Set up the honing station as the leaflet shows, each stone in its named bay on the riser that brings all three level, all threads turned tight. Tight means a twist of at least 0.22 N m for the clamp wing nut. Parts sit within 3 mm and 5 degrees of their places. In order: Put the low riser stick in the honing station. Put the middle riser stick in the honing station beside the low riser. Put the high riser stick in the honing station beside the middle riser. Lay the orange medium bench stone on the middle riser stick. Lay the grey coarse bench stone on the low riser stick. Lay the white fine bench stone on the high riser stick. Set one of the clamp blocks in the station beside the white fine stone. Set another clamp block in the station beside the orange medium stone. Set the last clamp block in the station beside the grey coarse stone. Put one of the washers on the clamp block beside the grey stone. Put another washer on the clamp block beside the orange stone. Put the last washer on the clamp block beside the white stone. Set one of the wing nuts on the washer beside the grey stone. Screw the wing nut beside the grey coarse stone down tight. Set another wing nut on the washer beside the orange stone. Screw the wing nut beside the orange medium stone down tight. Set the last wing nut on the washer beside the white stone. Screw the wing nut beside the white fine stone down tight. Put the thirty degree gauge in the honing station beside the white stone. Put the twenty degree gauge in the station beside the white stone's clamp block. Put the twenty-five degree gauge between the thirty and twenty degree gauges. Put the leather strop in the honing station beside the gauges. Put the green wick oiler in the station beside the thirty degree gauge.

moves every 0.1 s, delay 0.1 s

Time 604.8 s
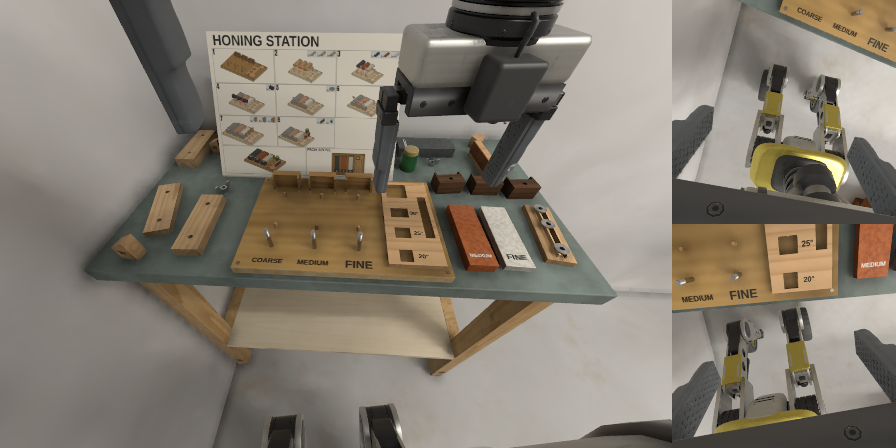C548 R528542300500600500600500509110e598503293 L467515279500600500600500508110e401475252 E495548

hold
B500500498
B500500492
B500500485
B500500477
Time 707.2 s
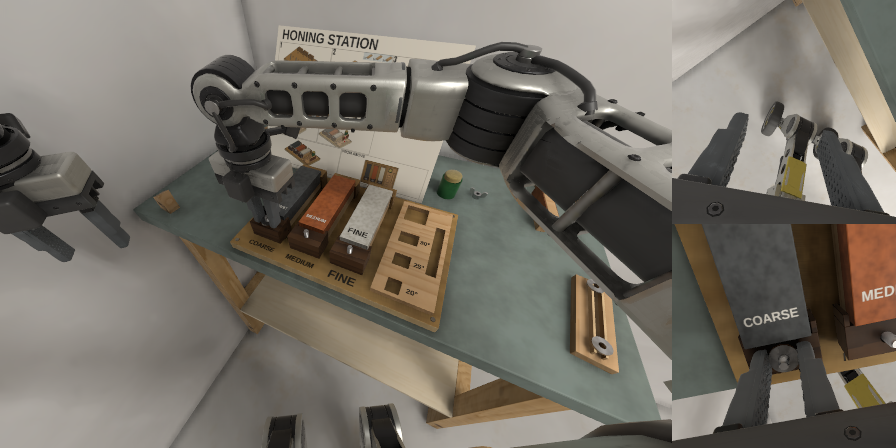C548 R470582324500600500591500459023e541526309 L418570300500600500594500534058e374517242 E495548

hold
hold
hold
R500496500
R500488500
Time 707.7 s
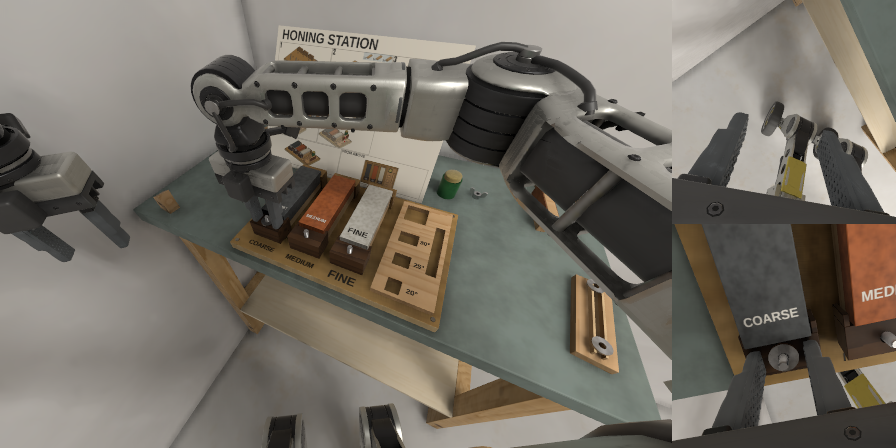C548 R470582324500600500591500459033e541526309 L418570300500600500594500534058e374517242 E495548

R510482498
R529483494500501500500
R546489491
R555495489500502500500
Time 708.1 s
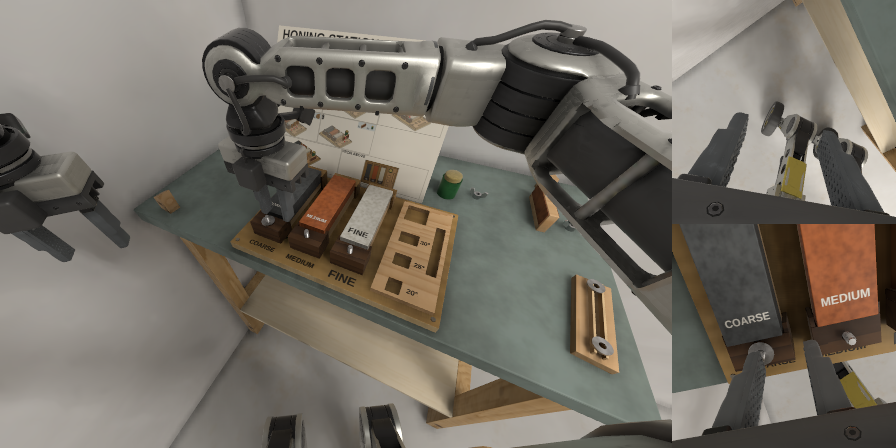C548 R479575322499600500591501458033e548523310 L418570300500600500594500534058e374517242 E495548

R558498488
R559500487499502499500
R560500487499502499500
R560501487499502499500
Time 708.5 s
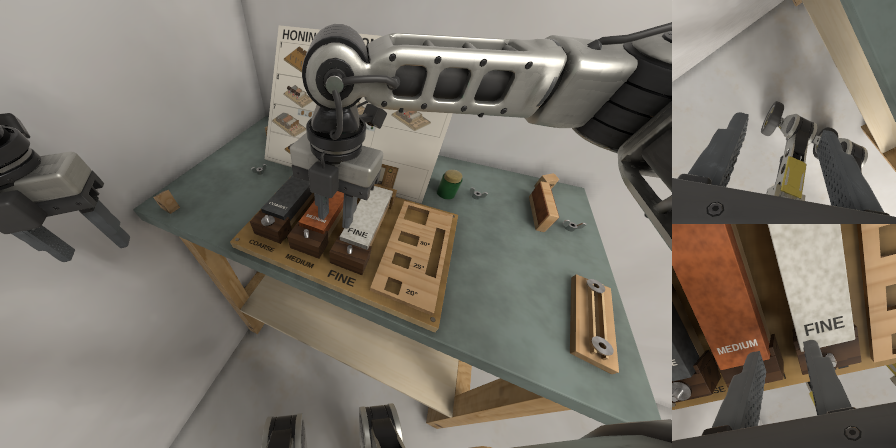C548 R504574317499600500590501456033e573522309 L418570300500600500594500534058e374517242 E495548

R560501487499502500500e558501474
R560500487500502500500e556500468
R560500488500502499500e553502463
R560501488499502499500e548503458
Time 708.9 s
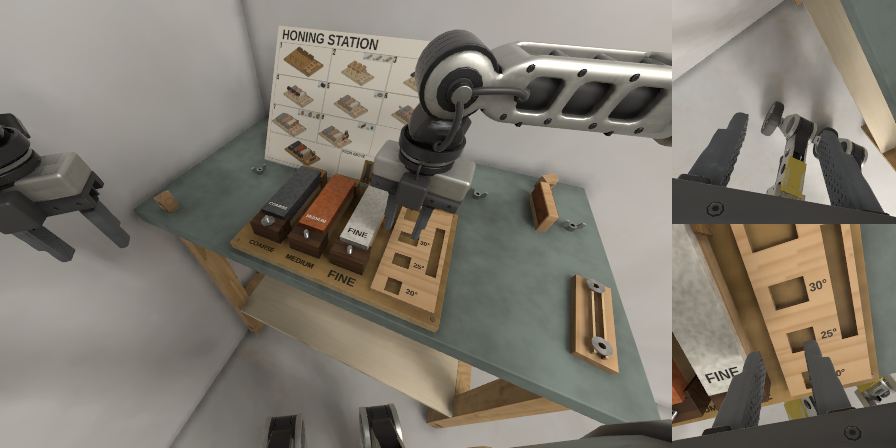C548 R531574311499600501588501453033e599523297 L418570300500600500594500534058e373518242 E495548

R560501488499502499500
R560500487
R559500487500502499500
R559500488
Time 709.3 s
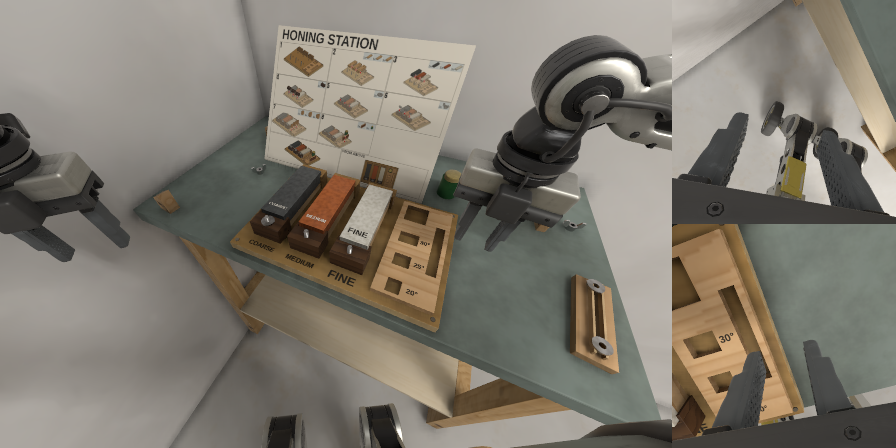C548 R557574306500600500587501451033e619525276 L418570300500600500594500534058e373517242 E495548

R559500488500502500500
R559500487499502500500
R559501488499502499500
R558502489500502499500
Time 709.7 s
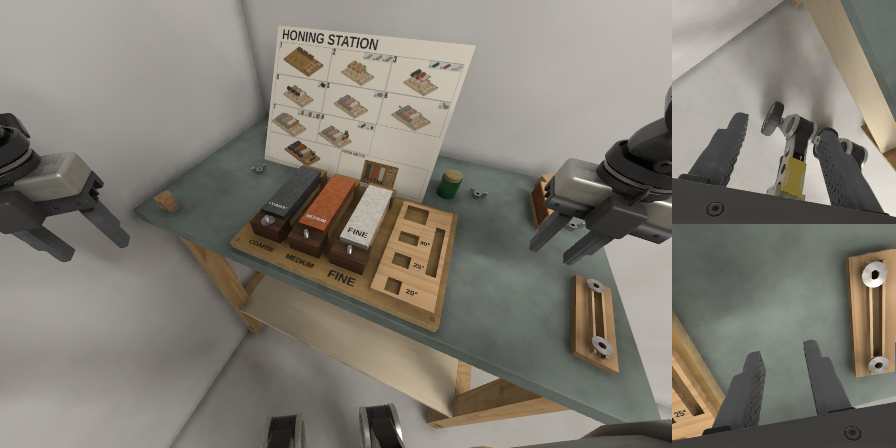C548 R583574300499600500585501448033e630528249 L418570300500600501594500534058e373517242 E495548

R551506489
R541513491500501499500e499505469 Le500499500
R527517495500501499500
R512517498
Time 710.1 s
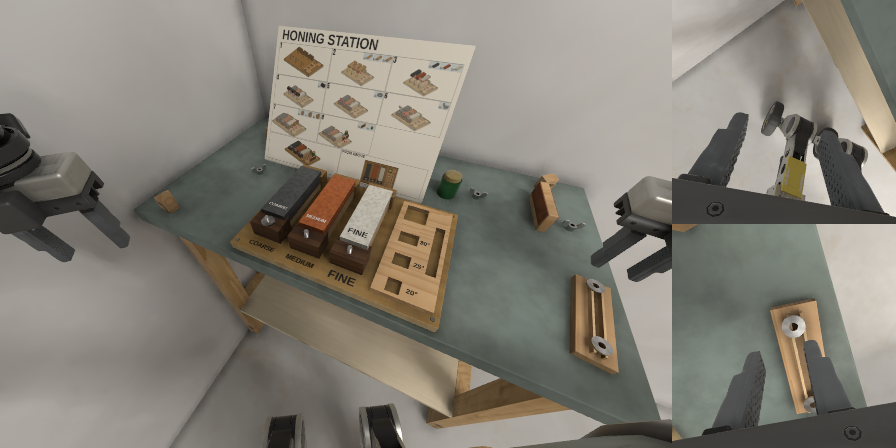C548 R604578296500600500584500446033e631530230 L418570300500600501594500534058e374517242 E495548

R503512499
R500505500
hold
hold
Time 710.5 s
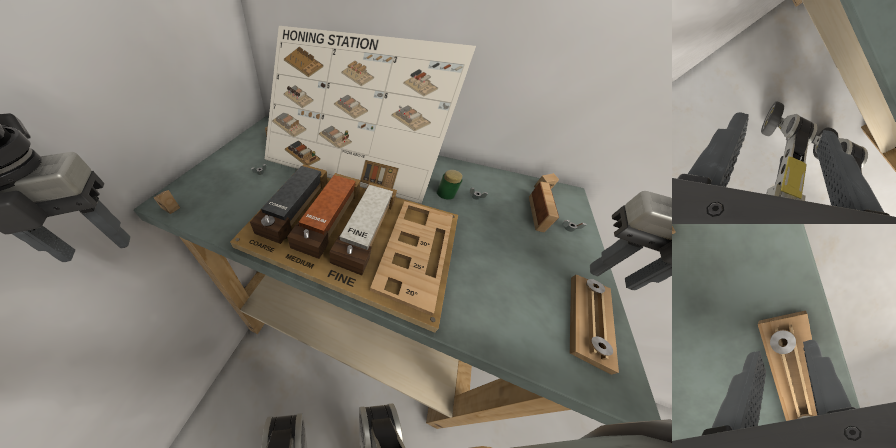C548 R605583295500600500584500446033e630530228 L418570300500600501594500534058e374517242 E495548

hold
R499507501
R499515501
R500518500
R500516500
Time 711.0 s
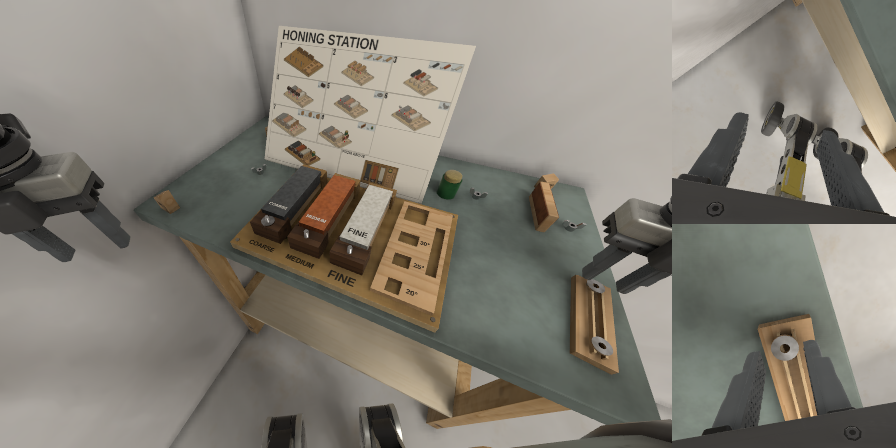C548 R605587296500600500584500446033e630530228 L418570300500600500594500534058e374517242 E495548

R500510500
hold
hold
R500500500500500500467
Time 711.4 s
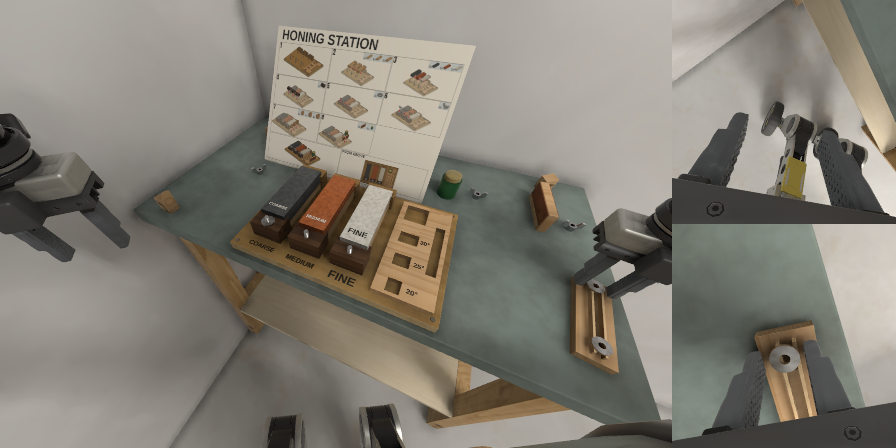C548 R605590296500600500584500446033e630529228 L418570300500600500594500534058e374517242 E495548

hold
hold
hold
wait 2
R500488500
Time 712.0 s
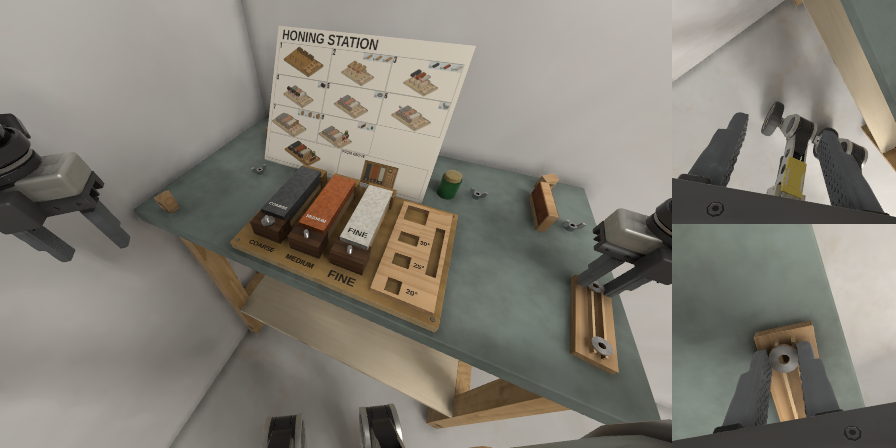C548 R605590296500600500584500446023e630529228 L418570300500600500594500534058e374517242 E495548

R498476500
R491468501
R482466503
R466476506499499500500
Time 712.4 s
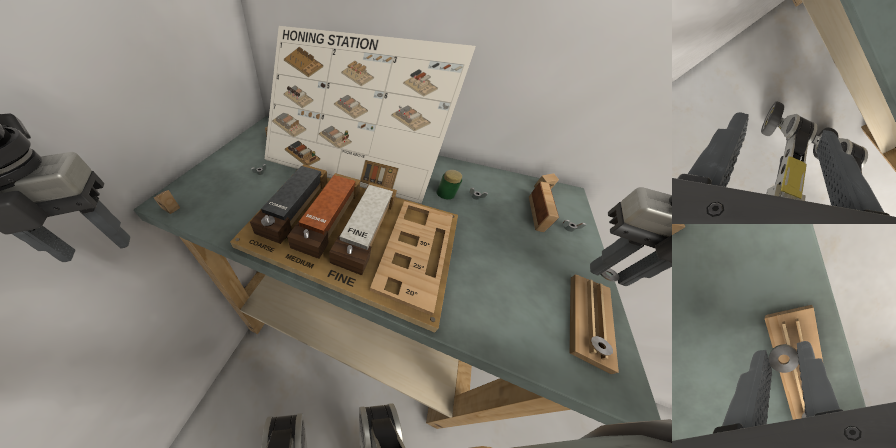C548 R602579296500600500584500446023e630529229 L418570300500600501594500534058e374517242 E495548

R452488509499498500500
R445496510500498500500
R443499510500498501500
R442500510500498501500
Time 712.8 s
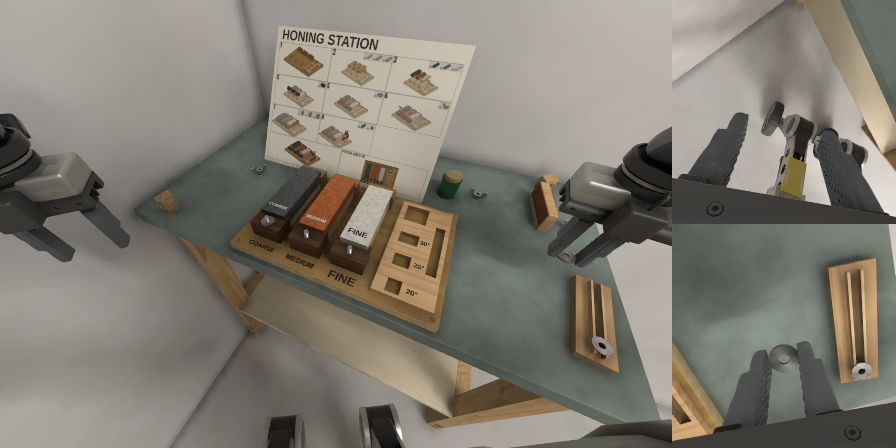C548 R581574300501600500585499448023e630528245 L418570300500600500594500534058e374517242 E495548

R442501510500498501500e482492558 Le500501500
R442501510500498501500
R442499510501498500500
R442500510500498500500
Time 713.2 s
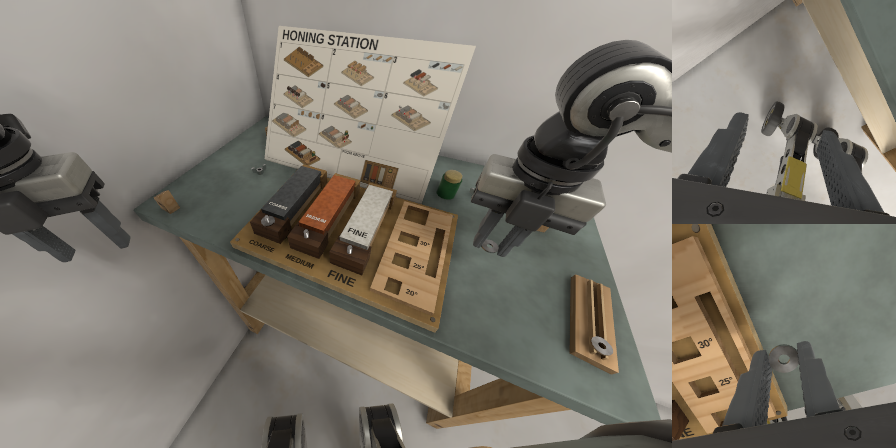C548 R556574304500600500587499451023e622525271 L418570300500600500594500534058e374518242 E495548

R442500510500497501500
R442500510e455494544
R442500510501498501500
R442500510501497500500
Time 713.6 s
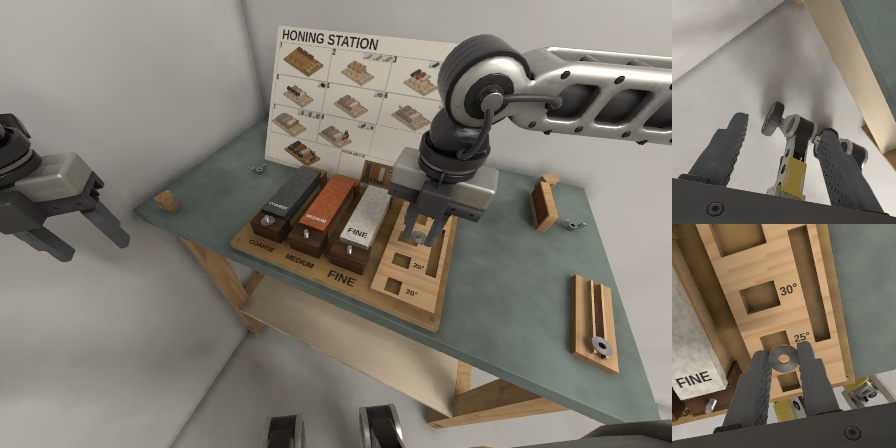C548 R530574309500600500589499454023e603523294 L418570300500600500594500534058e373518242 E495548

R442500509
R443500510500498501500
R445501510500498501500
R452502508500498501500
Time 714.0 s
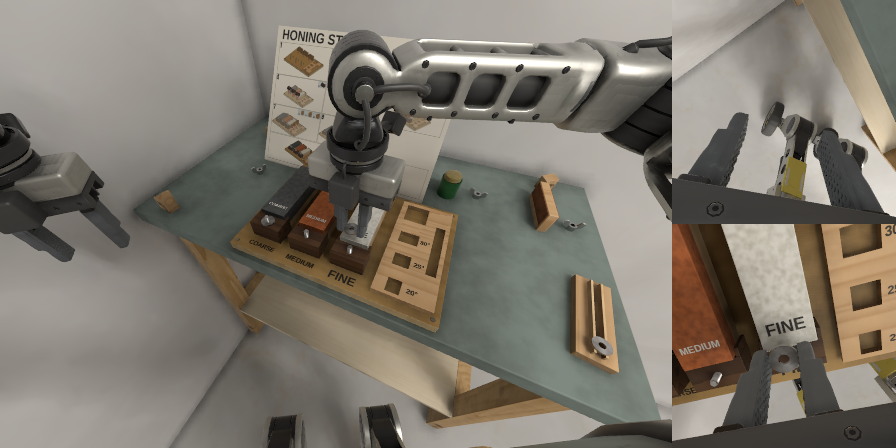C548 R504574313501600499590499457023e579522307 L418570300500600501594500534058e374518242 E495548

R461504507501498501500
R475507505
R487508503500499500500
R495505502
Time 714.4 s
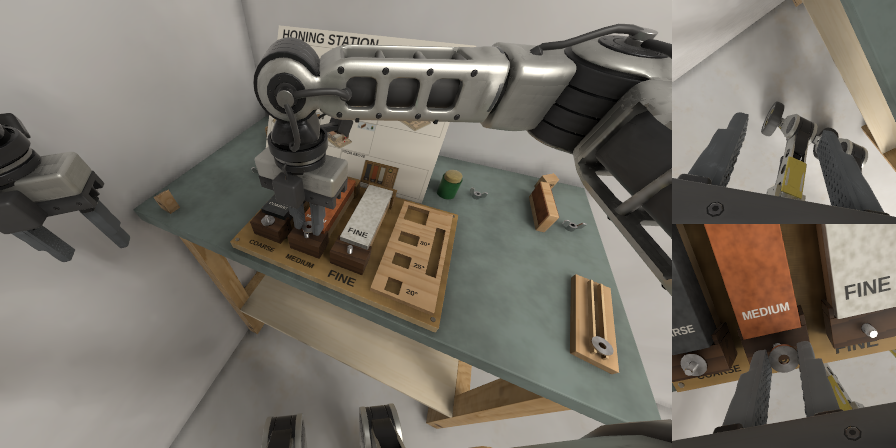C548 R490577315500600500591500459023e562523310 L418570300500600501594500534058e374518242 E495548

hold
R500500500
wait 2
R500501500
R499503500
R499505501
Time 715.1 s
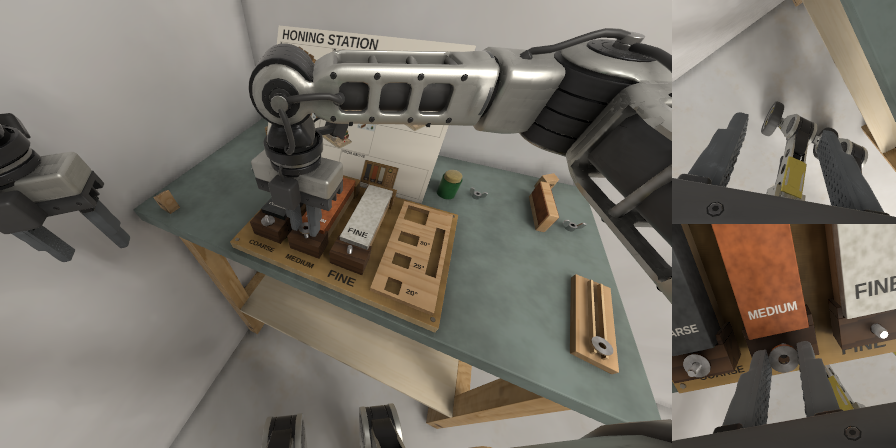C548 R489578315500600500591500459023e561524310 L418570300500600500594500534058e374518242 E495548

R500506500501500501500
R500507500
R500510500500500500500
R500506500
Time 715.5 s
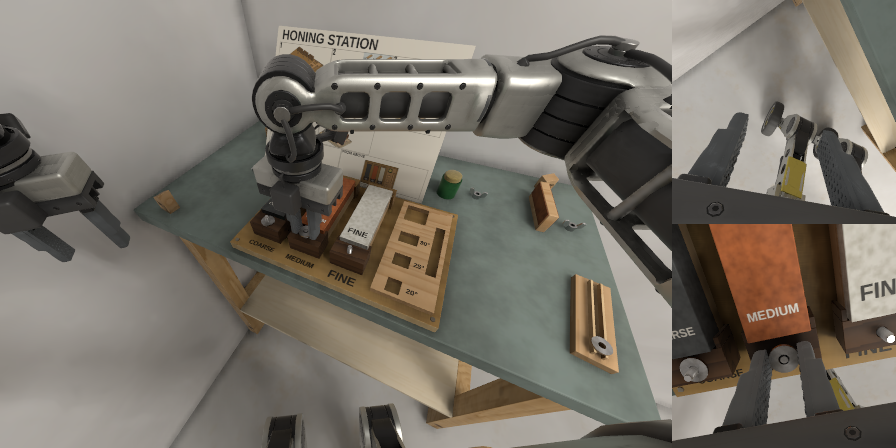C548 R488580315499600501591501459023e561525311 L418570300500600501594500534058e373518242 E495548

hold
R500500500
hold
R500500500500500500510
R500500500500500500509
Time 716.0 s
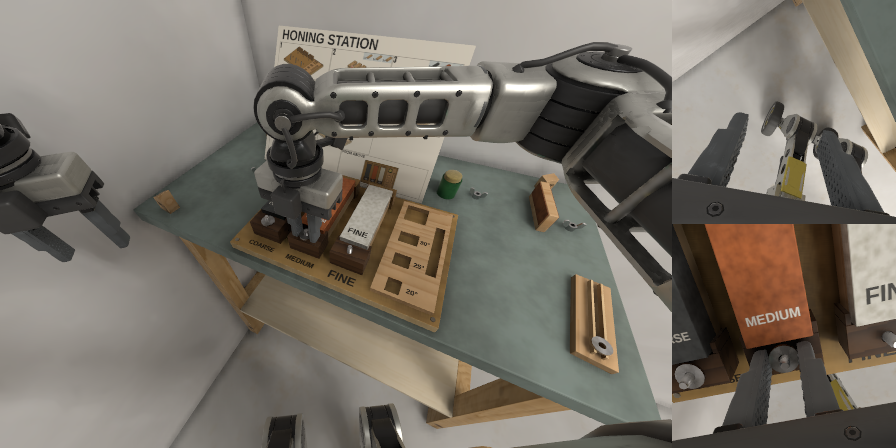C548 R488582315500600500591500459023e561526311 L418570300500600500594500534058e374518242 E495548

hold
hold
R500499500
R500492500
R500483500e500486499
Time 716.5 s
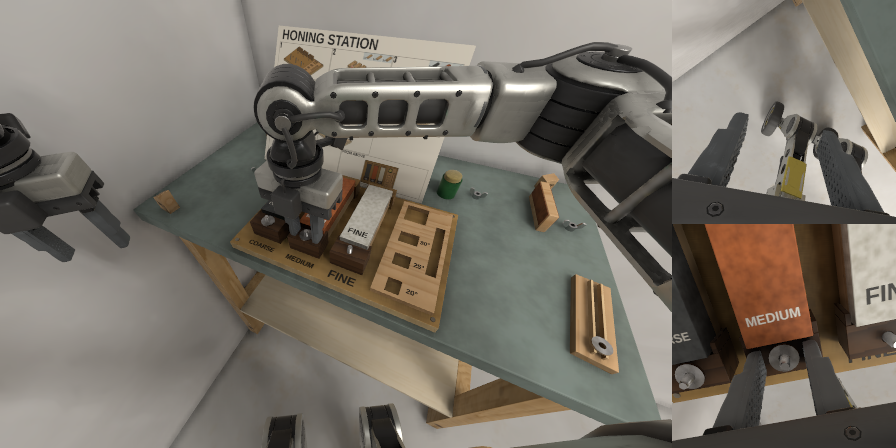C548 R488582315500600500591500459032e561526311 L418570300500600500594500534058e374518242 E495548

R500474500e499484499
R500471500e498486499
R500481500e499490499
hold
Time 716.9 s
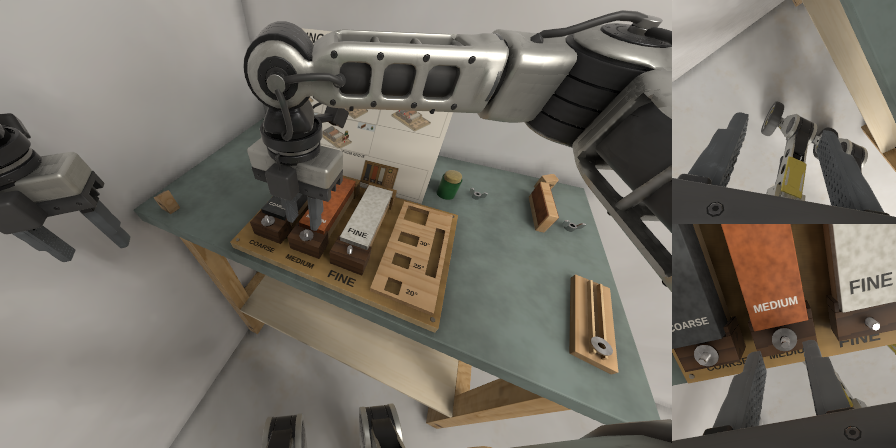C548 R488572315500600500591501459032e561520310 L418570300500600501594500534058e374518242 E495548

hold
R500500500
B500500499
B500500489
B500500473
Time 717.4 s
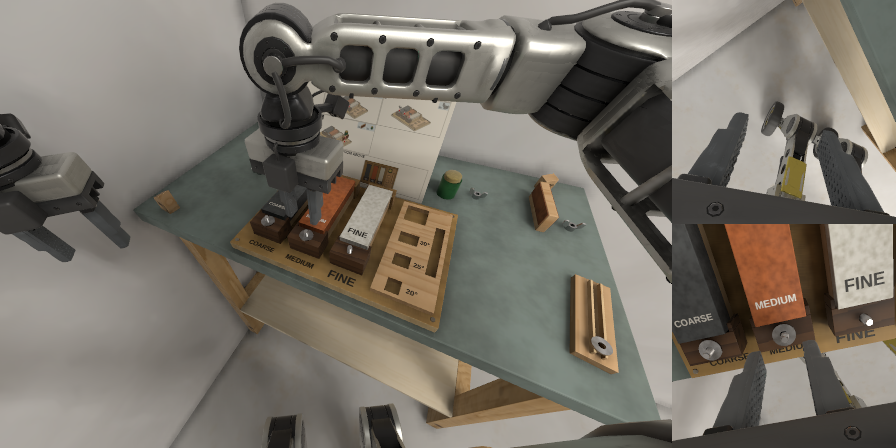C548 R488570315500600500591500459032e561519310 L418570300500600501594500534058e374518242 E495548

R501500500 L501500501 B500500456
B500500445
R501500500 B500500442
L501500500 B500500447
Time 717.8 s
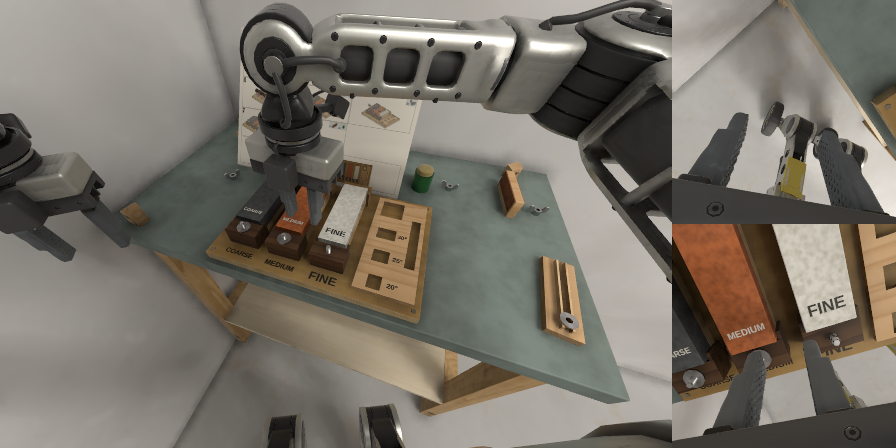C548 R489570315500600500591500459032e561519310 L418570300500600500594500534058e374517242 E495548

R500500500 B500500458
B500500475
L499500499
R498500500 L498500499
